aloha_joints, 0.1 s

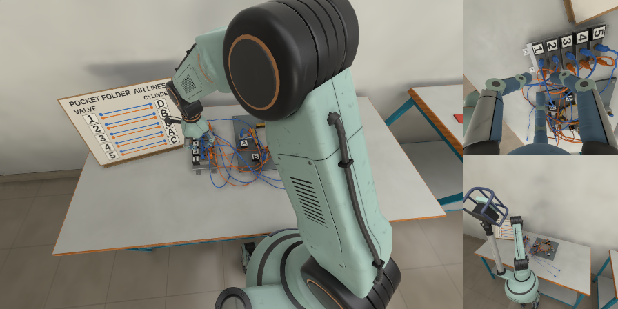R joints -34 33 97 -4 46 81, 429 296 975, 0 0 -100, 72 -70 0, 35, tips 0 -25 146, 22 13 146, -23 13 146. Torso joints 315. Base. Head -5 60. Camera 36 205 1551, 50 -4 -87, -9 -100 0
[-0.599, 0.579, 1.698, -0.062, 0.802, 1.411, 0.25, 0.000, -0.025, 0.146, 0.022, 0.013, 0.146, -0.023, 0.013, 0.146, 0.315, 0.000, 0.000, 0.000, -0.087, 1.046]

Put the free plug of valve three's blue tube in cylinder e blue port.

[-0.550, 0.510, 1.767, -0.040, 0.823, 1.294, 0.23, 0.000, -0.024, 0.147, 0.022, 0.012, 0.146, -0.021, 0.012, 0.146, 0.315, 0.000, 0.000, 0.000, -0.087, 1.045]
